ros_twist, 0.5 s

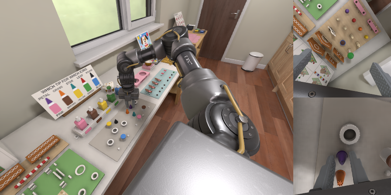R 498 -419 21, 0 0 -100, -83 -56 0, 27. L 421 321 332, 0 0 -100, -72 69 1, 110. Base. Camera 102 -66 554, 45 -59 -67, -79 -61 0

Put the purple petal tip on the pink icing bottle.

right_twist: {linear: {x: 0.001, y: -0.001, z: -0.002}, angular: {x: 0.00, y: 0.00, z: 0.00}}
right_gripper: {position: 0.013}
left_twist: {linear: {x: 0.000, y: 0.000, z: 0.000}, angular: {x: 0.00, y: 0.00, z: 0.00}}
left_gripper: {position: 0.110}
cmd_vel: {linear: {x: 0.000, y: 0.000}, angular: {z: 0.000}}
